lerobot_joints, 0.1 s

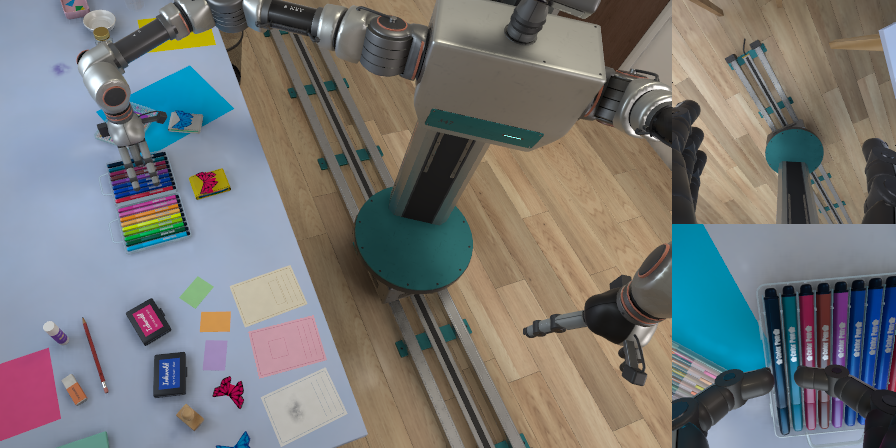R joints 102 104 -114 62 -83 81 105, 278 -799 25, 0 9 -100, 84 54 5, 14, tips 0 -16 129, 23 103 129, 0 15 131, -23 101 130. L joints 123 12 -122 45 -51 98 -63, 660 130 368, 0 0 -100, 0 -100 0, 126, tips 0 76 145, 23 -74 147, 0 -74 147, -23 -74 147. Torso joints 570. Base. Camera 1004 -278 1115, -52 0 -86, -19 98 11
{"right_j1.pos": 101.7, "right_j2.pos": 103.8, "right_j3.pos": -114.2, "right_j4.pos": 62.1, "right_j5.pos": -82.6, "right_j6.pos": 80.7, "right_j7.pos": 105.1, "right_grip.pos": 11, "right_thumb_x.pos": 0.0, "right_thumb_y.pos": -16.5, "right_thumb_z.pos": 128.7, "right_index_x.pos": 23.0, "right_index_y.pos": 102.5, "right_index_z.pos": 129.1, "right_middle_x.pos": 0.0, "right_middle_y.pos": 15.1, "right_middle_z.pos": 131.1, "right_ring_x.pos": -23.0, "right_ring_y.pos": 101.4, "right_ring_z.pos": 130.3, "left_j1.pos": 123.2, "left_j2.pos": 11.7, "left_j3.pos": -121.7, "left_j4.pos": 44.9, "left_j5.pos": -51.0, "left_j6.pos": 97.8, "left_j7.pos": -63.4, "left_grip.pos": 100, "left_thumb_x.pos": 0.0, "left_thumb_y.pos": 75.7, "left_thumb_z.pos": 144.9, "left_index_x.pos": 23.0, "left_index_y.pos": -74.0, "left_index_z.pos": 146.6, "left_middle_x.pos": 0.0, "left_middle_y.pos": -74.0, "left_middle_z.pos": 146.6, "left_ring_x.pos": -23.0, "left_ring_y.pos": -74.0, "left_ring_z.pos": 146.6, "t1.pos": 569.7, "forward.pos": 0.0, "left.pos": 0.0, "turn_left.pos": 0.0}

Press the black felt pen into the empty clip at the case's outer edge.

{"right_j1.pos": 101.9, "right_j2.pos": 99.1, "right_j3.pos": -117.2, "right_j4.pos": 54.7, "right_j5.pos": -78.3, "right_j6.pos": 77.3, "right_j7.pos": 101.4, "right_grip.pos": 11, "right_thumb_x.pos": 0.0, "right_thumb_y.pos": -16.7, "right_thumb_z.pos": 128.8, "right_index_x.pos": 23.0, "right_index_y.pos": 103.0, "right_index_z.pos": 129.4, "right_middle_x.pos": 0.0, "right_middle_y.pos": 15.3, "right_middle_z.pos": 131.0, "right_ring_x.pos": -23.0, "right_ring_y.pos": 103.2, "right_ring_z.pos": 128.6, "left_j1.pos": 123.2, "left_j2.pos": 11.8, "left_j3.pos": -121.7, "left_j4.pos": 45.0, "left_j5.pos": -51.0, "left_j6.pos": 97.8, "left_j7.pos": -63.4, "left_grip.pos": 100, "left_thumb_x.pos": 0.0, "left_thumb_y.pos": 75.7, "left_thumb_z.pos": 144.9, "left_index_x.pos": 23.0, "left_index_y.pos": -74.0, "left_index_z.pos": 146.6, "left_middle_x.pos": 0.0, "left_middle_y.pos": -74.0, "left_middle_z.pos": 146.6, "left_ring_x.pos": -23.0, "left_ring_y.pos": -74.0, "left_ring_z.pos": 146.6, "t1.pos": 569.7, "forward.pos": 0.0, "left.pos": 0.1, "turn_left.pos": 0.0}
